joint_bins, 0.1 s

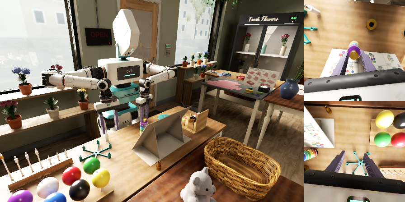R joints 112 70 -110 116 -90 82 -128, 433 -331 218, 15 -1 -99, -10 -99 0, 68. L joints 93 5 -95 92 93 -85 -79, 396 -51 177, 0 0 -100, -25 97 0, 44. Torso joints 402. Base. Camera 1174 -702 733, -68 63 -38, 67 74 3

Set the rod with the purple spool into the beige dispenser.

128 128 128 128 128 128 128 135 128 133 133 126 133 128 128 88 128 128 128 128
